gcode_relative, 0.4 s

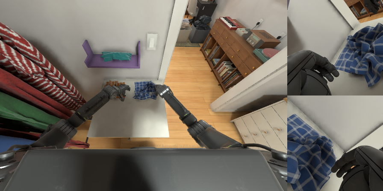R 577 -87 908, 6 1 -100, 100 2 6, 42, tips 12 12 104, 17 66 105, 3 66 106, -10 67 102, -23 69 92. L 558 153 928, 16 -9 -98, -86 48 -18, 42, tips 13 -12 104, 18 -67 105, 3 -67 105, -10 -67 102, -24 -68 92. Base. Head 0 57. Camera 124 29 1567, 54 -2 -84, 0 -100 2

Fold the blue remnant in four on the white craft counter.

T1 G91 G1 X0.2 Y-0.1 Z-1.1 A0.0 B0.0 C0.0 S41.5
T2 G91 G1 X-0.9 Y-0.1 Z-0.6 A-0.1 B0.0 C-0.2 S42.2
